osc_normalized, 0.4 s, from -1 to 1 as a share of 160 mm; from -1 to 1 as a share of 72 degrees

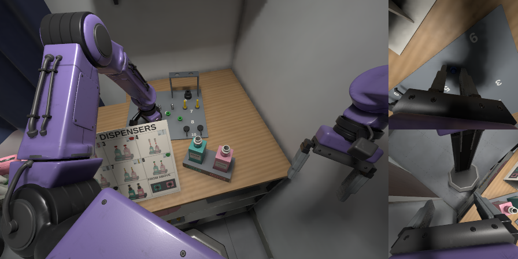R 362 -146 312, -48 0 -88, 0 100 0, 94. L 462 431 34, 0 0 -100, 25 97 0, 32. Base. Head 28 54. Camera 115 34 699, 52 27 -81, 46 -89 0

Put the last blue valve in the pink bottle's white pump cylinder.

[0.000, 0.000, 0.000, 0.000, 0.000, 0.000, -1.00, 0.005, 0.003, -0.011, -0.001, 0.002, -0.001, 0.76, 0.000, 0.000, 0.000, 0.000, 0.000]
